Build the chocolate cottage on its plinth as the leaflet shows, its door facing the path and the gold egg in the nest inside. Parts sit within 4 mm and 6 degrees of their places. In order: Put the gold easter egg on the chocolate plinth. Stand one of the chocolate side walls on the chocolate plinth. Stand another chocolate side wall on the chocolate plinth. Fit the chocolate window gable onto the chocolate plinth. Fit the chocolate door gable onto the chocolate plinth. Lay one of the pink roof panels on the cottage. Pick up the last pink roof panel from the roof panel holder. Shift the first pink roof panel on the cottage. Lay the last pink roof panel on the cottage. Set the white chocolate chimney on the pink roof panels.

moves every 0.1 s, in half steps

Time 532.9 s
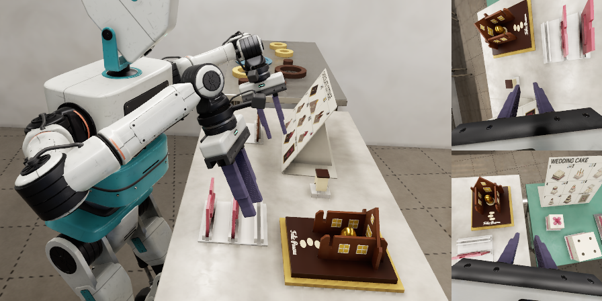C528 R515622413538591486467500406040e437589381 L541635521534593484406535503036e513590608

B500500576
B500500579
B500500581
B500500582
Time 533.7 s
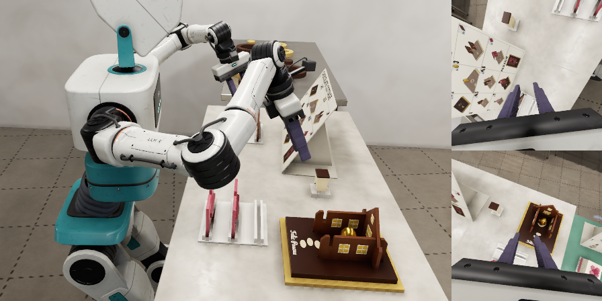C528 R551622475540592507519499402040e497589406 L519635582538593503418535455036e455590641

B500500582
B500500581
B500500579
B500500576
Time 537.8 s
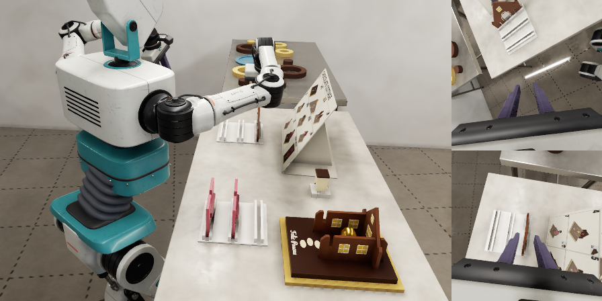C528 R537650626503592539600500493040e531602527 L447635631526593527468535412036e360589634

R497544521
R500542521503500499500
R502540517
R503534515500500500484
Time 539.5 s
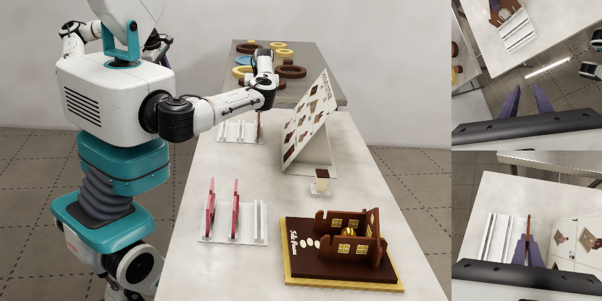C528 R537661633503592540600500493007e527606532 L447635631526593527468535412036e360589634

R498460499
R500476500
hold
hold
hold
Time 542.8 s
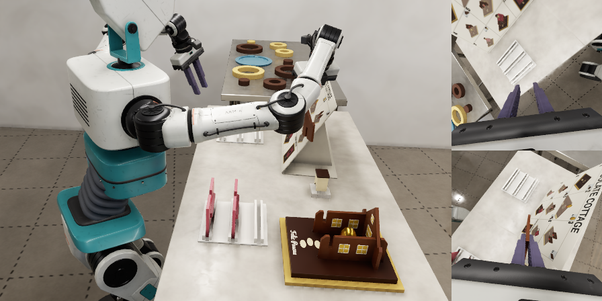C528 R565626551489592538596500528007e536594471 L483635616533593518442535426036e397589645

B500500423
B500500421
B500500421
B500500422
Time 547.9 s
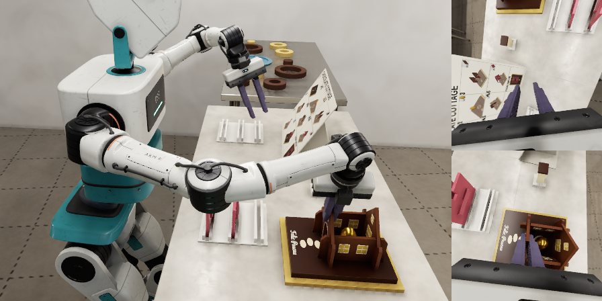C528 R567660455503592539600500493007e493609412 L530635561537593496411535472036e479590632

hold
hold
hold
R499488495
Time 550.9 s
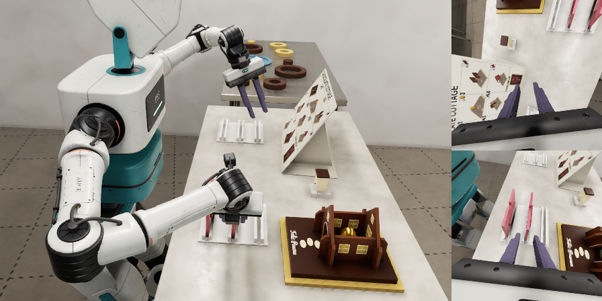C528 R507664458505577564600500493035e441615374 L530635561537593496411535472036e479590632

R502532529
R503530527501500498488
R499528525
R501522519
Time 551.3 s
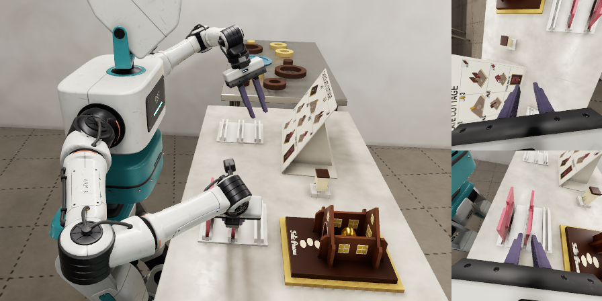C528 R507671465505576565600499493023e444617375 L530635561537593496411535472036e479590632

R501512510
hold
hold
R500500500500500500476
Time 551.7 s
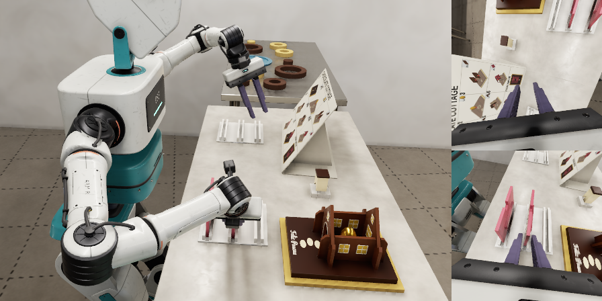C528 R508672465505576565600499493013e445618376 L530635561537593496411535472036e479590632

R500500500
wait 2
R500496500
R500478500
R500458500
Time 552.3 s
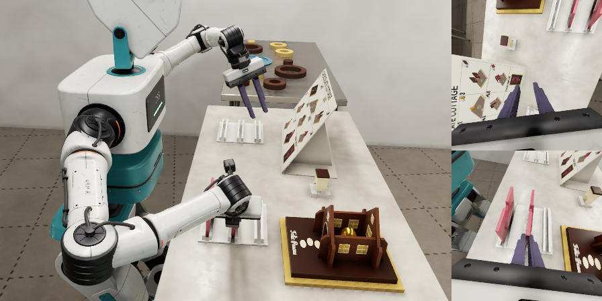C528 R508670465505576564600499493007e445617375 L530635561537593496411535472036e479590632

R500452500500500500500
R500458500
R500476500
hold
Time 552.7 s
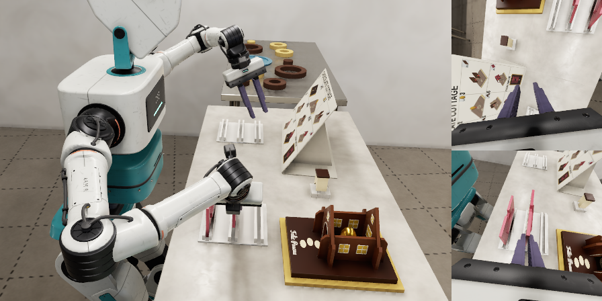C528 R508662465505577564600499493007e446615375 L530635561537593496411535472036e479590632

hold
R526492503502508501500
R551484508502516504500
R563478511503524506500
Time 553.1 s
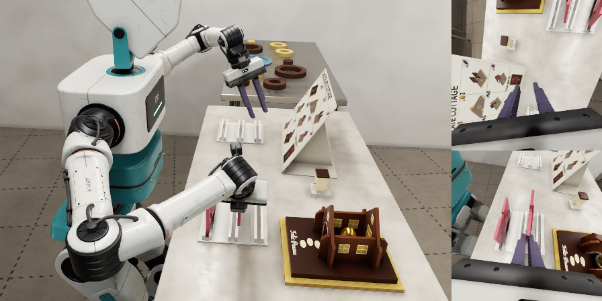C528 R513660466507576564599501488007e449616377 L530635561537593496411535472036e479590632

R563478511504530509500
R559478510506534510500
R553480512508536509500
R549480512508536509500
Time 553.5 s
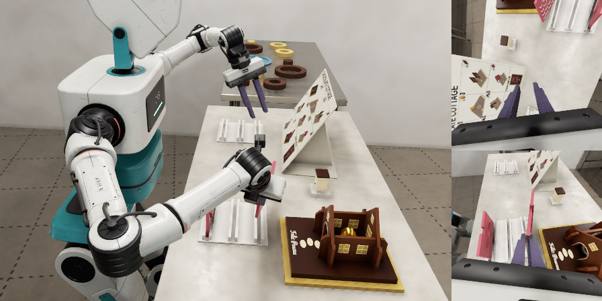C528 R526656469517575564593509464007e456617379 L530635561537593496411535472036e479590632

R545482510508536509500
R543482509511536509500
R542484508511536509500
R540484507513534510500
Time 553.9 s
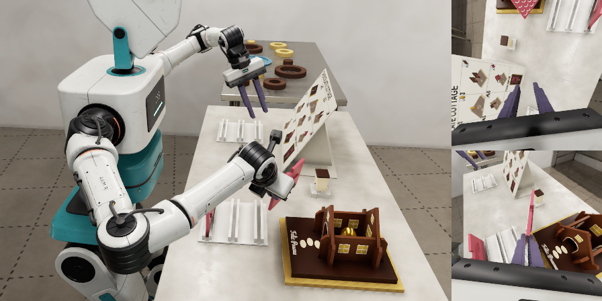C528 R535652470529573562578519441007e459616381 L530635561537593496411535472036e479590632

R539484508514534508500
R538484506514534508500
R537484507514534508500
R535484506516534509500
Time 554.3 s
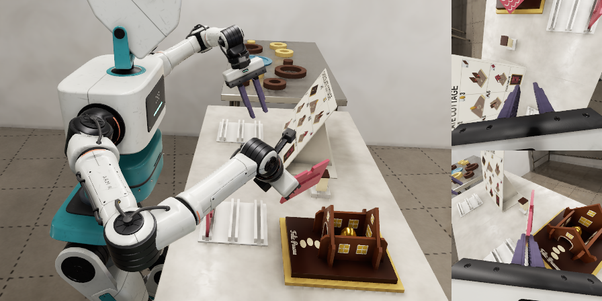C528 R544649472540569560559531425007e462616382 L530635561537593496411535472036e479590632

R534486505517532507500e509494505
R535486504517532507500
R535488504518532508500
R534490501519532506500
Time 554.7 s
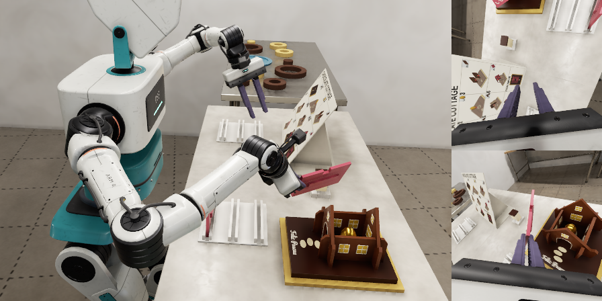C528 R551647473549566558539542418007e464616383 L530635561537593496411535472036e479589632

R532490500519532506500
R531490499521532507500
R532492497522530506500
R531496495522530506500
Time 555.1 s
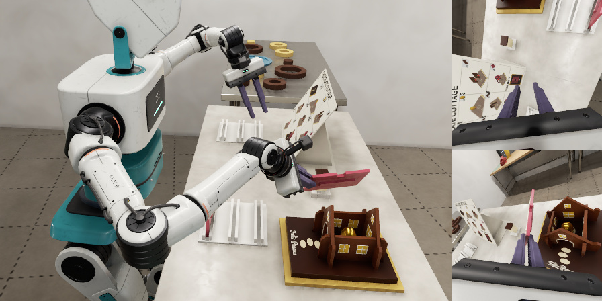C528 R558645473559560554516556419007e466617385 L530635561537593496411535472036e479589632

R531500490522530506500
R526508483520526505500
R518518476517520503500
R508524470509512501500
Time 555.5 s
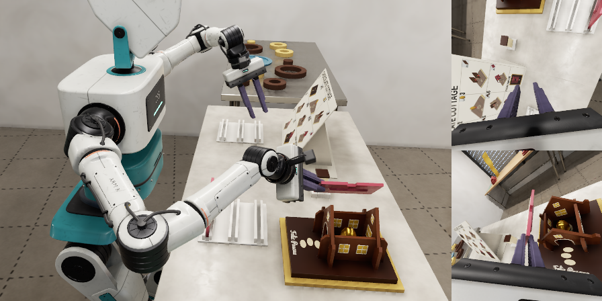C528 R564647469567555550496570428007e465621385 L530635561537593496411535472036e479589632

R501526470
R498516483501500498500
R500506493
R500500500
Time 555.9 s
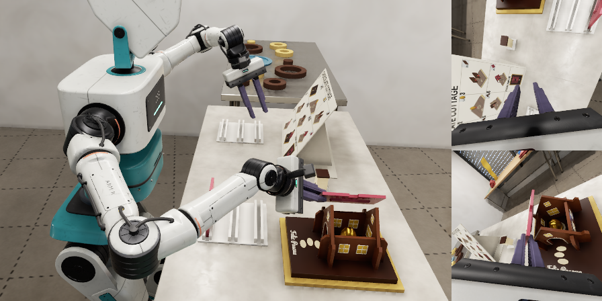C528 R564651465568554549495571430007e461622383 L530635561537593496411535472036e479590632

hold
hold
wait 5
R499502497499500497500
R498504492
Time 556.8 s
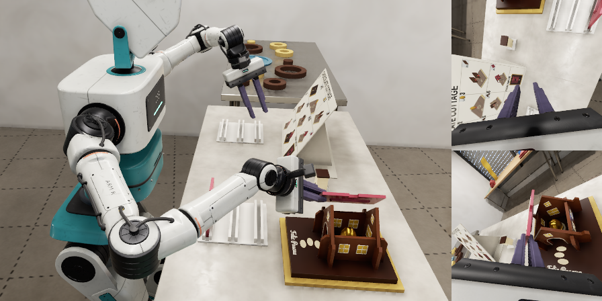C528 R564651465569554549495571429007e461622383 L530635561537593496411535472036e479589632

R498508487
R500510488
R500512488
R500510488
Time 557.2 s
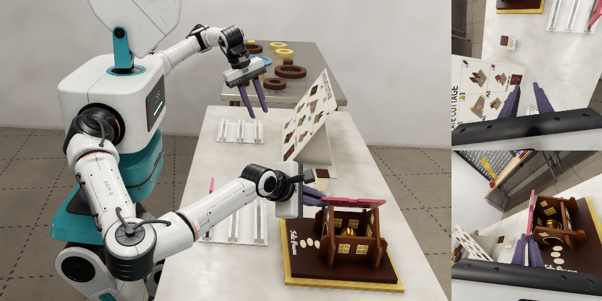C528 R564653463569553549496571429007e460622382 L530635561537593496411535472036e479589632

R499510490
R499510495
hold
hold
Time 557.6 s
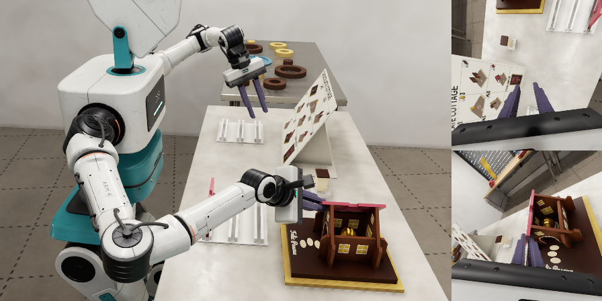C528 R564655461569554549496571429007e459623382 L530635561537593496411535472036e479589632

hold
R500500500500500500515 L483506481497502501500
R498498499 L466512462493506505500
R484486488 L453510457486512508500
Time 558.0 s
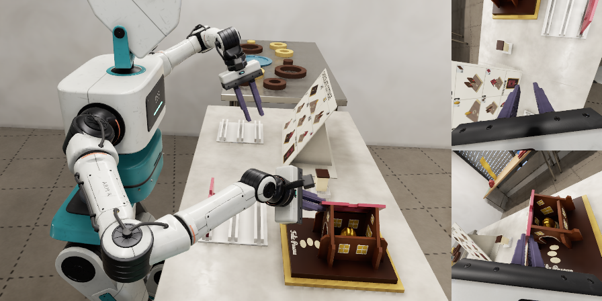C528 R563655461568554549495571429007e459623382 L526636556535593492409532473036e480590631

R467472477 L447504460481516512500
R450460462497500501500 L445502464476520514500
R438456448493504505540 L447506463473522515500
R437458434484508512540 L452514459472522516500
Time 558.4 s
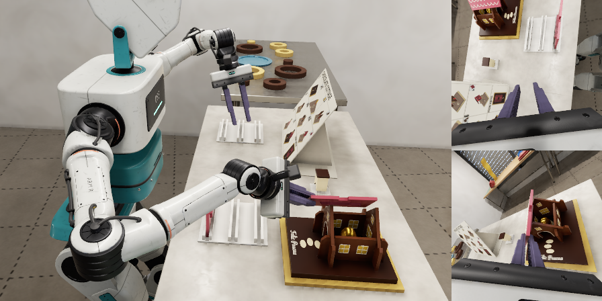C528 R553645453569555547495568427008e449617377 L514638548523593471403518483036e475593635

R450458423476512514540 L460524449473522515500
R460462422472516516540 L466536434471522514500
R464460431471516518527e496464495 L466546423471520514500
R467460433471514518500e507470500 L465550416474518513500e525522489
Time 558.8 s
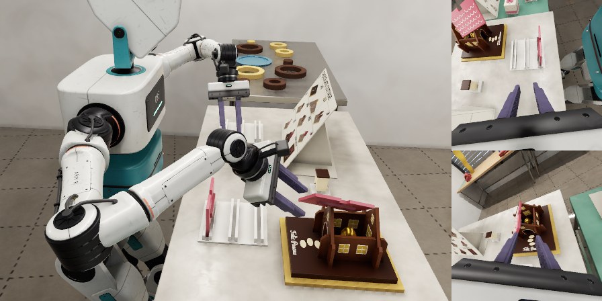C528 R545637439566569530481554418048e443609374 L507645535509587452400507494036e475599636

R471462430473514519500 L466552411476518509500e534524480
R471464430473514519500 L461552411477516508500e539528472
R471462430470514520500 L457550418481512505500
R472458429470514520500 L457542438486508504500
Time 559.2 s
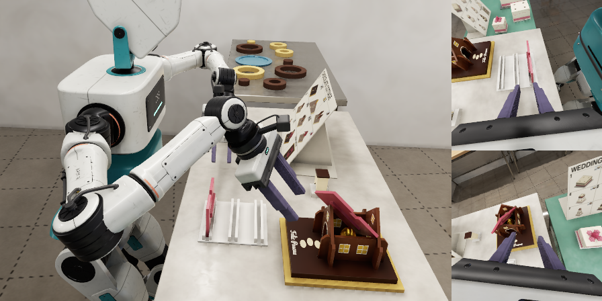C528 R538628422557582505466529411060e447604375 L498657514496578437400500506036e483605631

R470456423471514518500 L463534460
R468452419473514519500 L475526474
R465448416474514517500 L488520481
R466448418478510515500 L498512492
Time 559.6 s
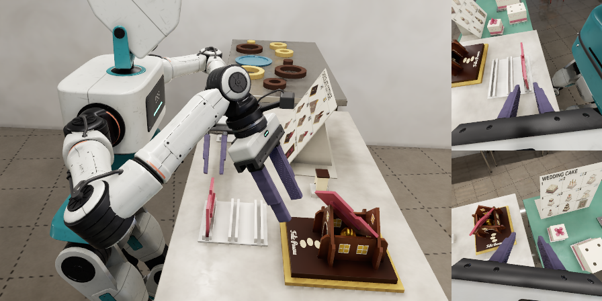C528 R532618407547587486456510411060e451600376 L493662509495577436400500507036e487608627

R468450427484508512500 L501504498
R473460446490506506500
R481474464
R490488481
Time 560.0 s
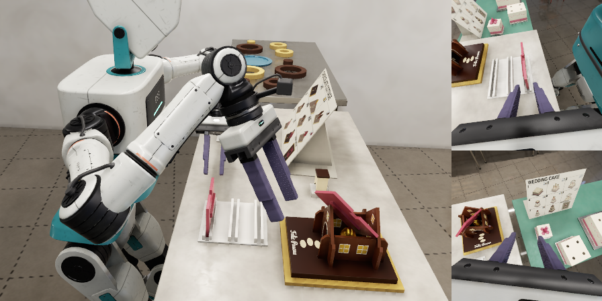C528 R526609395542588478452501412060e450597376 L493662509496577436400500507036e488609627

R497496494499500502500
hold
hold
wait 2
R503502499
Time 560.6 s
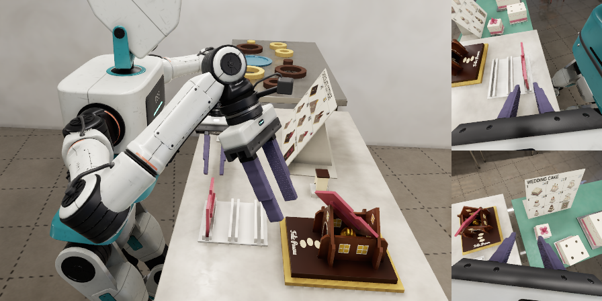C528 R526609394542588477452500412060e450597376 L493662509496577436400500507036e488609627

hold
hold
hold
L500516488
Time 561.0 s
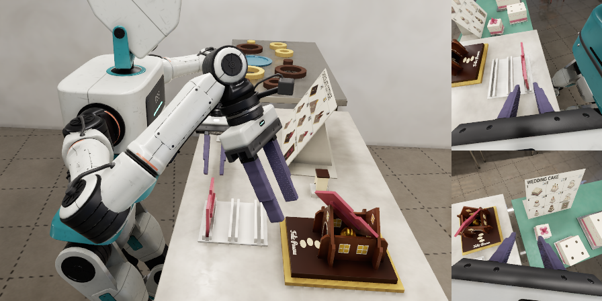C528 R527609394542588477452500412060e450597376 L493663509496577436400500507036e488608627

L500530477497500501500
L497534473
L496532475500500500488
L499526478
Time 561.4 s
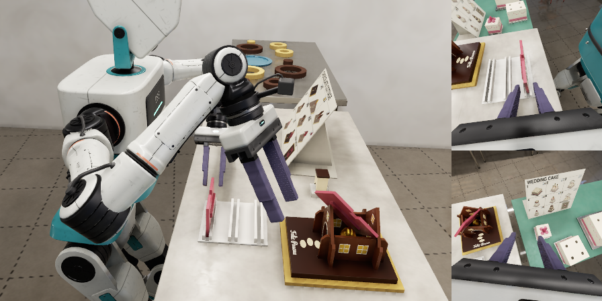C528 R526609394541588477452500412060e450597376 L493670503495576435400500507036e492613622

L499522481
L499512490
hold
hold
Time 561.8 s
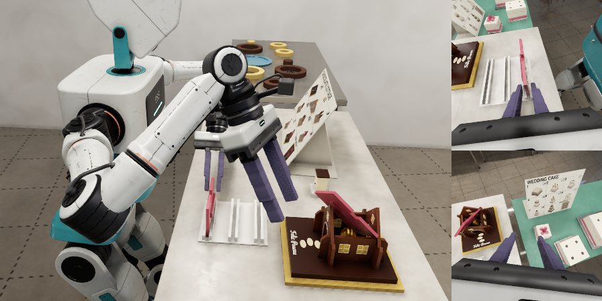C528 R527609394542588477452500412060e450597376 L493672501495576436400500507024e494615620

L500500500500500500476
hold
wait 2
L500496500
L500478500e503482499
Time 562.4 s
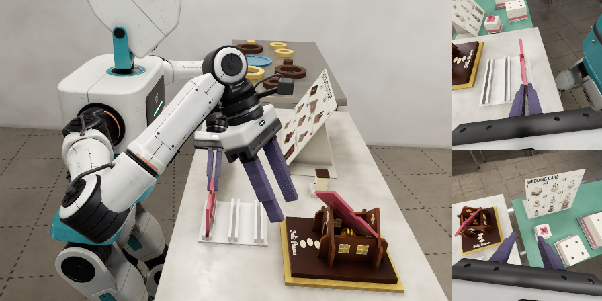C528 R527609394542588477452500412060e450597376 L493672501495576436400500507007e494615620

L500458500e502470504
L500452500
L500458500
L500476500
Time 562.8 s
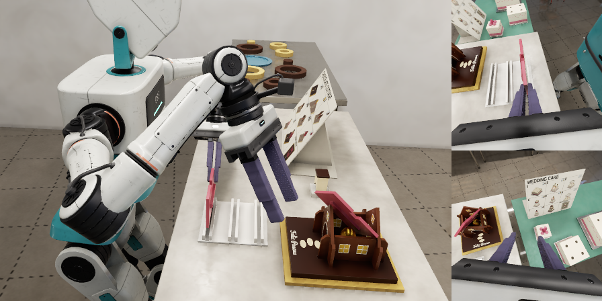C528 R527609394541588477452500412060e450597376 L493663502495577436400500507007e494609620

L500492500
hold
hold
L518496480497498501500
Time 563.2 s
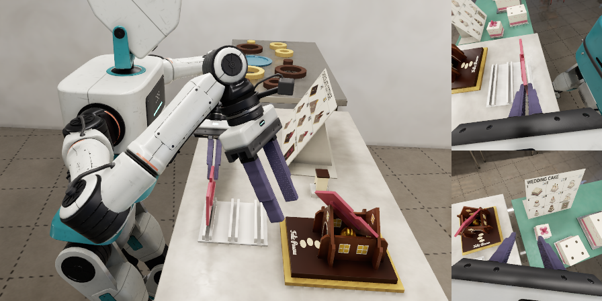C528 R527609394542588477452500412060e450597376 L493662501495577436400500507007e494608620

L539490460497494501500
L554484441498486503500
L566480429498476508500
L568478426497470510500
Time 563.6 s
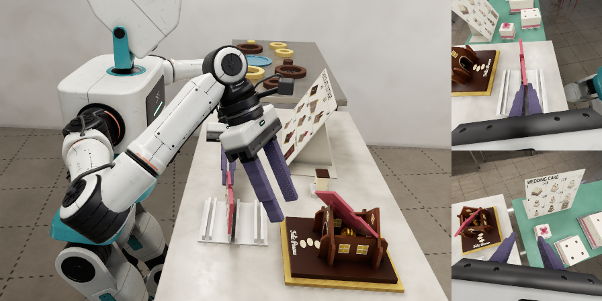C528 R527609394541588477452500412060e450597376 L506659488500576435400495494007e502608609

L567478428495466509500e533490434
L561478434494466510500e527490441
L556478438492466509500e521494443
L553480443492464509500e518494448
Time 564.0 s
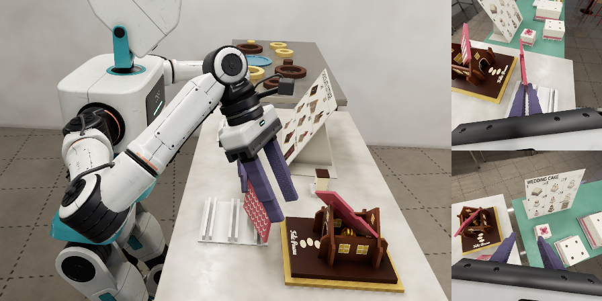C528 R527609394541588477452500412060e450596376 L519654473511574434406487469007e509606594

Re496496500 L550482445491464511500
L549484447490466510500
L549480450490466510500
L546484452490466510500
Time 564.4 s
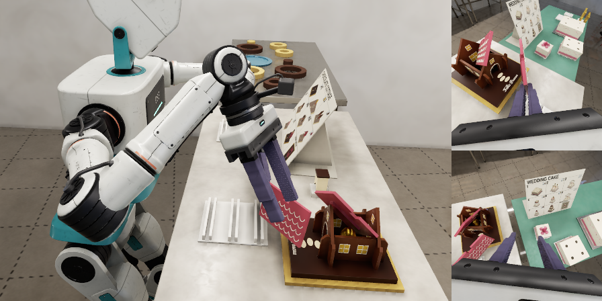C528 R527609394541588477452500412060e449596376 L529651462522572434419476447007e512605583

L545484454488466509500
L544484456488466509500
L543484458485468510500
L540486458485468510500
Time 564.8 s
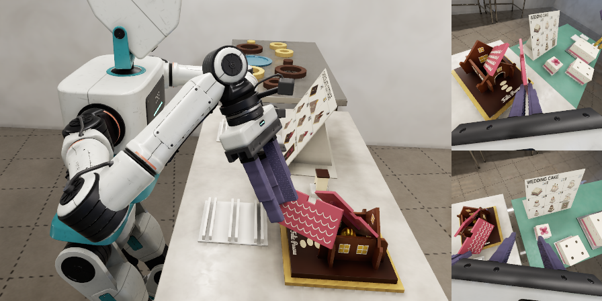C528 R527609394541588477452500412060e449596376 L539648452533568435437464431007e513607572

L540486458485468510500
L541486461483468509500
L540488463483470509500
L539490465482470508500
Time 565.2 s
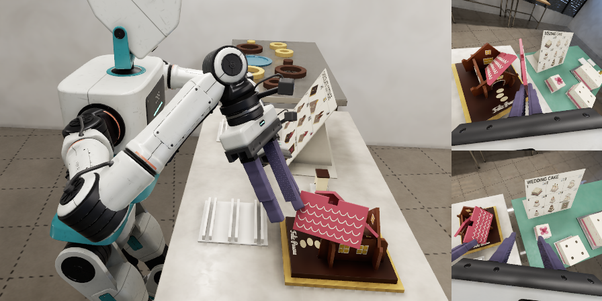C528 R527609394541588477452500412060e449596376 L548645444543564436458452423007e513609562

L538490466482470508500
L538492469481470510500
L539496472481470510500
L536500477480472507500
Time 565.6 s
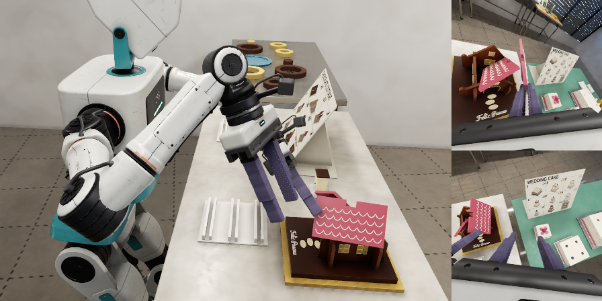C528 R527609394541588477452500412060e449596376 L555644438551560438478440423007e511613553

L535504483480474507500
L530512496483478506500
L523520508486482504500e496522502
L514526520490490501500e502518517
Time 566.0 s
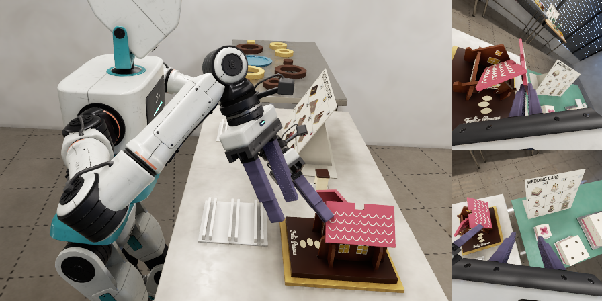C528 R527609394542588478452500412060e449596376 L562647437560554441494429430007e509618550

L506528526e503520527
L502518520
L500504507501500498500
R498500499
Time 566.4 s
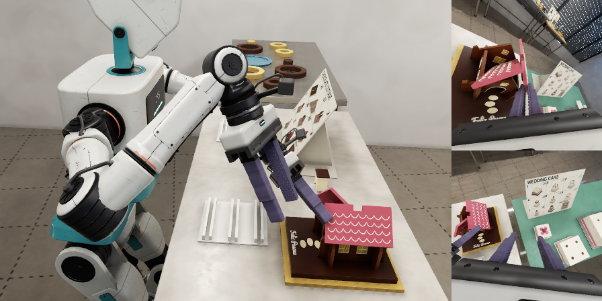C528 R527609394541588478452500412060e449596376 L562651440560554441495429430007e510621554

hold
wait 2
L499500506
L500500512501500498500
L501504514
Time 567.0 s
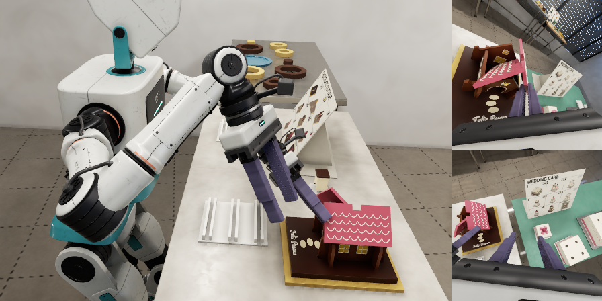C528 R526609394541588478452500412060e449596376 L562651441560554441494429430007e510621555

L501510514
L502516517
L504522521
L507526520
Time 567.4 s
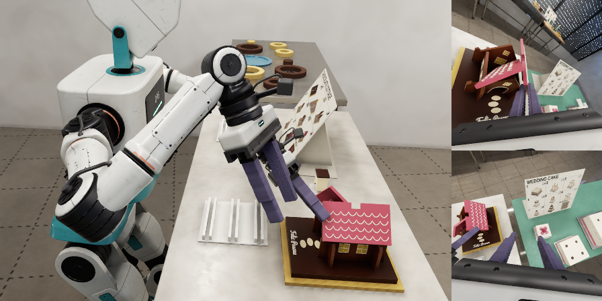C528 R526609394542588478452500412060e449596376 L562651442560552439491429430008e510622558

L507524516
hold
hold
hold
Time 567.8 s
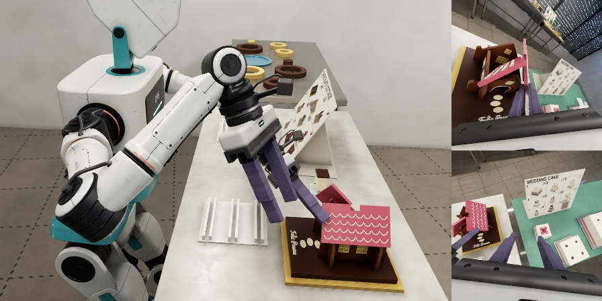C528 R526609394542588478452500412060e449596376 L562653443560552439490429430009e510623559

L506500501
L503486486
L503468470
L501454459
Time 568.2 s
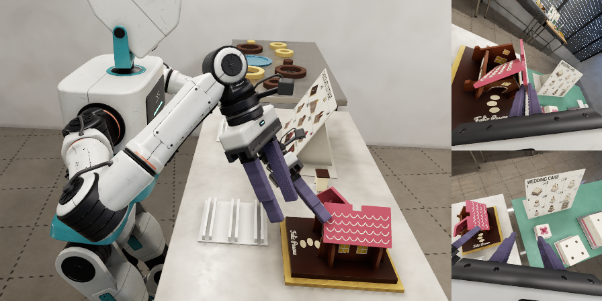C528 R527609394541588477452500412060e449596376 L562650440560554441495429429007e510621554

L494448458
L497448468e498462464
L502434485
R502502504500500500476 L508418502
